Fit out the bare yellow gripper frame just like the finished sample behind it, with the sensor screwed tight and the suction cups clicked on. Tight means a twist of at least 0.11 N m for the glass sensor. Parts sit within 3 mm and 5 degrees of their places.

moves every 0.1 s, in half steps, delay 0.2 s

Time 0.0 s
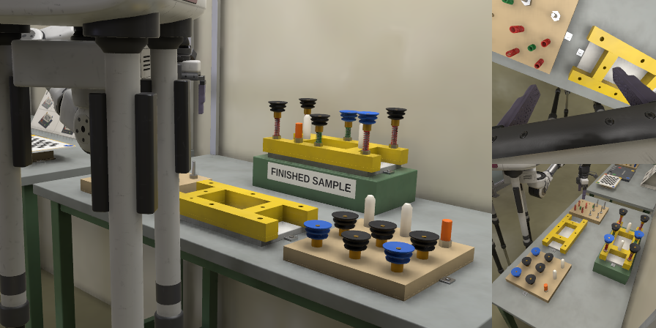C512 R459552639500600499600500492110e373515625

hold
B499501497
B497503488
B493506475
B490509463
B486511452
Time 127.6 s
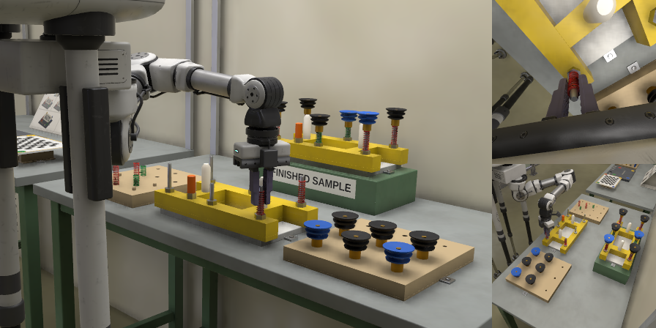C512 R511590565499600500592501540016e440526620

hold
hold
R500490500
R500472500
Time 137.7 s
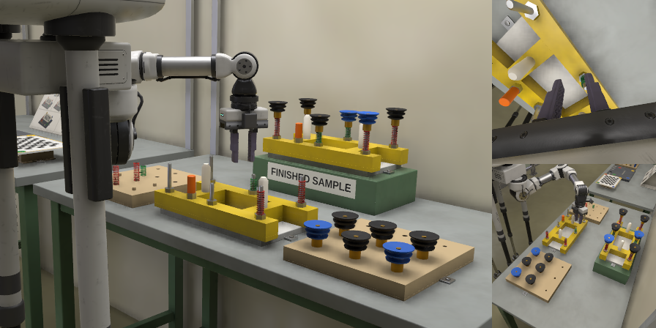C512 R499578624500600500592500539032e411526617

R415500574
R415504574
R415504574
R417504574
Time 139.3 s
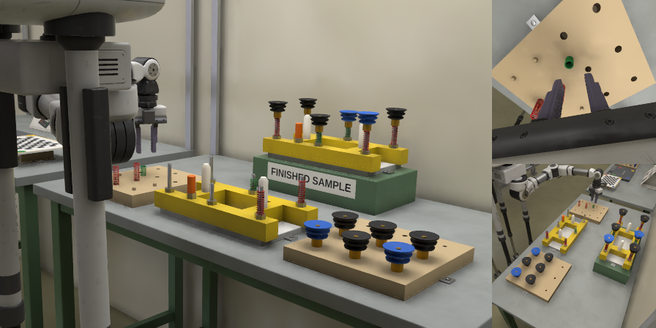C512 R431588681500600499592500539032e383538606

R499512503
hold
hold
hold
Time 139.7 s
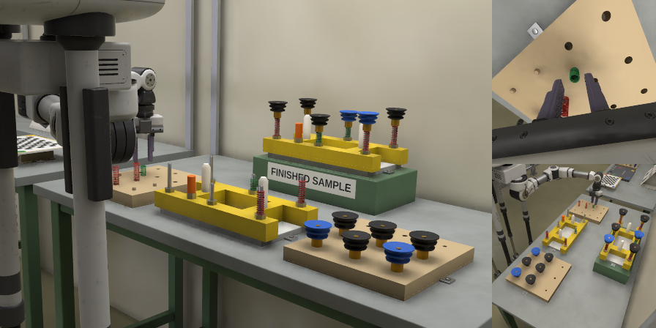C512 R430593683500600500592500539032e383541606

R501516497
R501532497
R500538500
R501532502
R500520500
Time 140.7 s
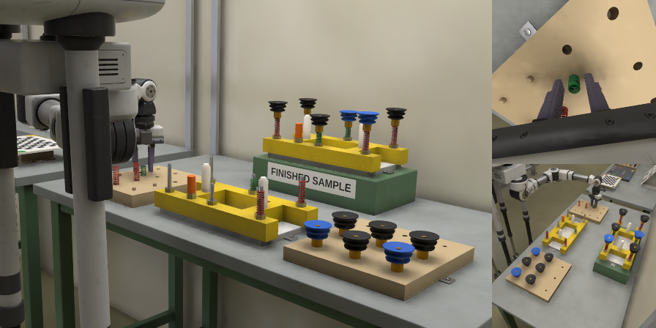C512 R430601682500600500592500539032e382545606

hold
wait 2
R500498500
R501478497
R506456492
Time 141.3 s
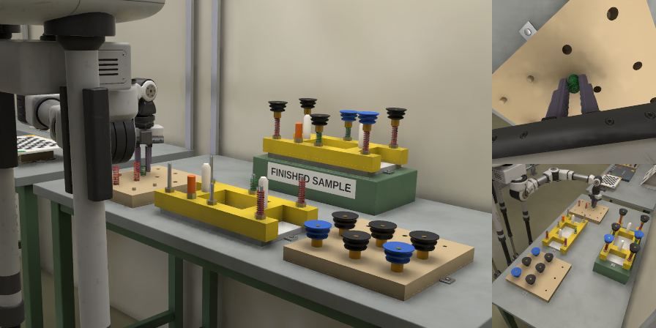C512 R430601682500600500592500539016e382545606

R515434470
R530424446
R543436425498500501500
R553456411
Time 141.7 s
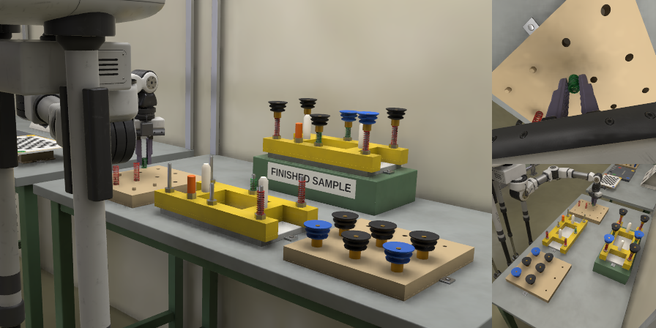C512 R431593680500600500592500539016e381541605

R554476402
R557486399
R557492399
R559494398
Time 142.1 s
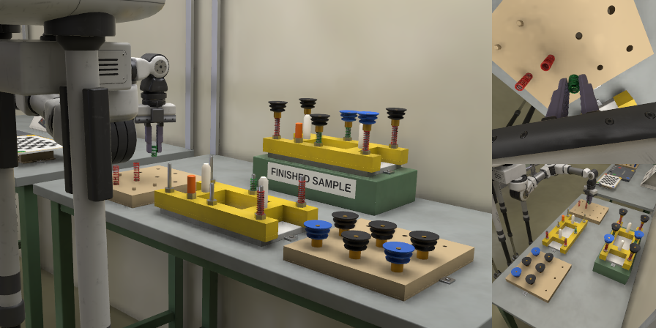C512 R442583663499600500592501539016e377534601

R558494396
R558494396
R559494398
R559494398
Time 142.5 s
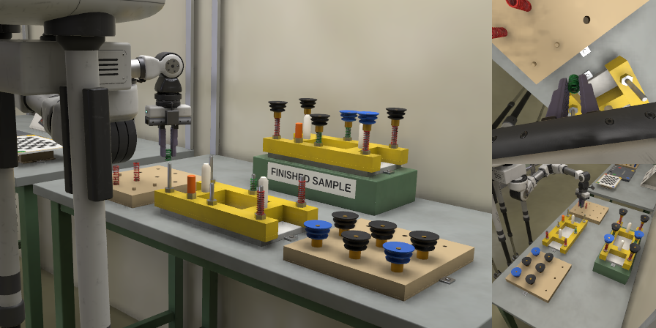C512 R454581642499600500592501539016e376532598

R559494398
R559494398
R558494396
R559498398
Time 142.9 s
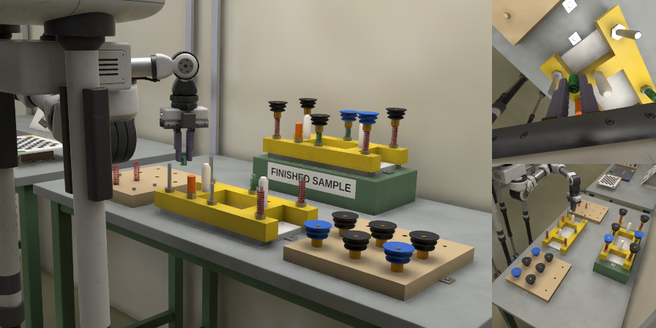C512 R466580621499600500592501539016e379528600

R555502404
R550508414
R536512436
R524512458
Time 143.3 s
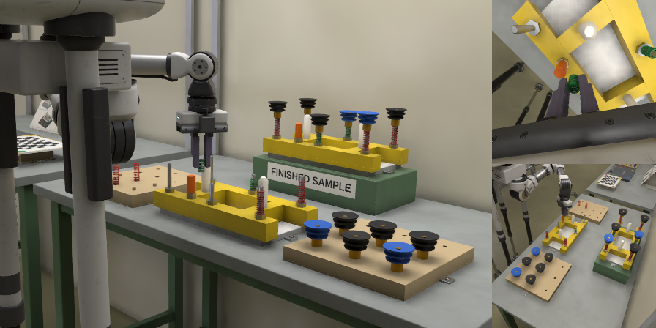C512 R478579601499600500592501539016e389523606

R511508482
hold
hold
R500500500
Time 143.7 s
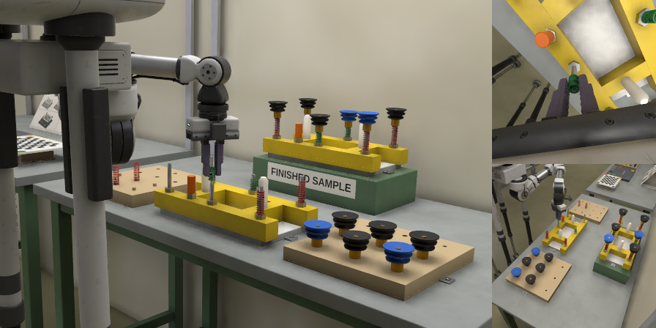C512 R484581591499600499592501539016e396521609

hold
R500504500
R501506502502500499500
R500510500
R500516500
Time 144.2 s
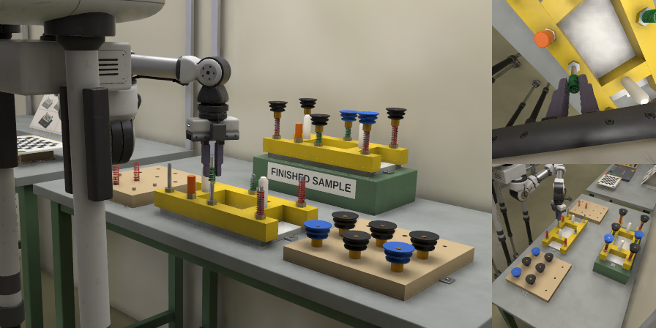C512 R484582591499600499592501540016e396522609

R500532500
R500546500
R500540500
R502524499
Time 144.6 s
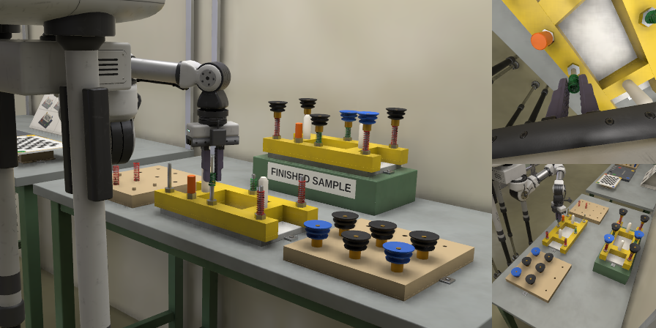C512 R484586591499600500592500540016e396523610

R500516500
R500516500
hold
hold
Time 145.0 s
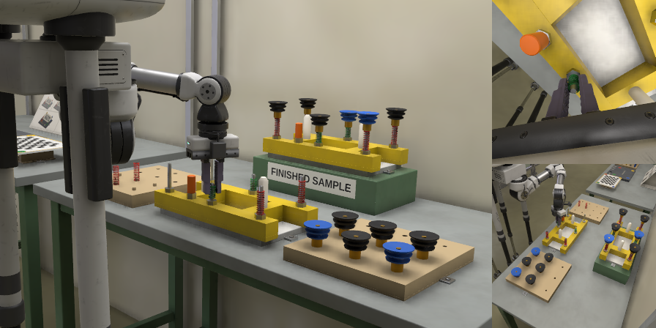C512 R484592591500600500592500539016e396525611

hold
hold
R500502500500500500512
hold
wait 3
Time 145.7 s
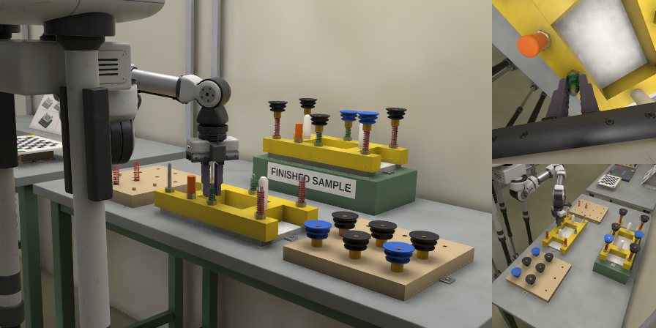C512 R484593591499600500592500540020e396526611

hold
R500490500
R500472500
R496452506500500500504
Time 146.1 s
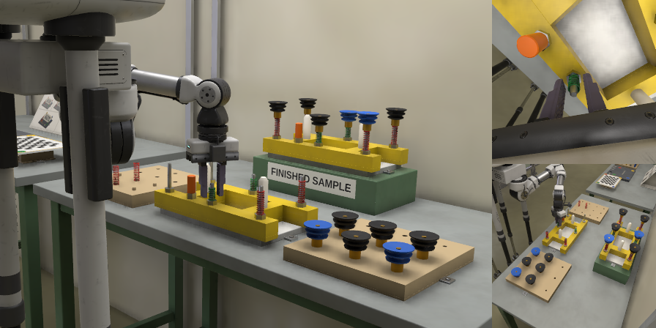C512 R484593591499600500592500540028e396526611

R489440516
R474442536
R455454561
R442470580
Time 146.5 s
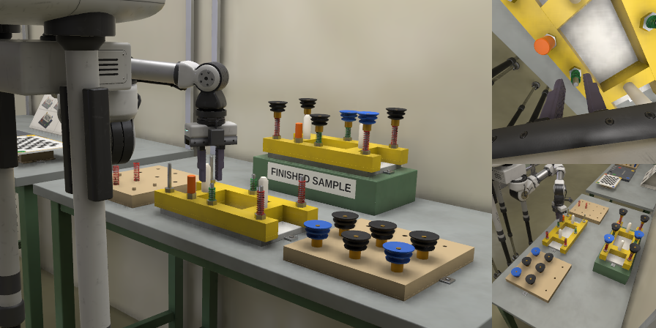C512 R482583593500600500592500539028e394523609

R437484588
R435494591
R435500591e454518469
R433502592
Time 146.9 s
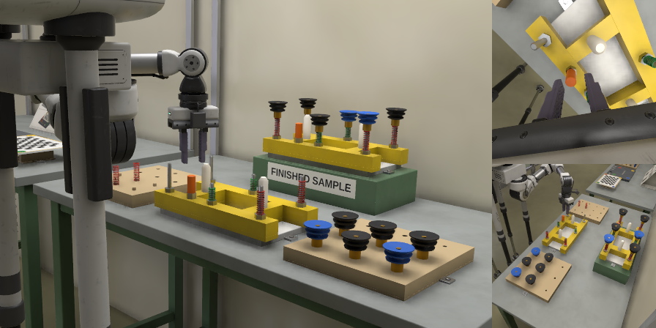C512 R470577610500600500592500539032e382526602

R433504592
R435504591
R435502591
R435502591
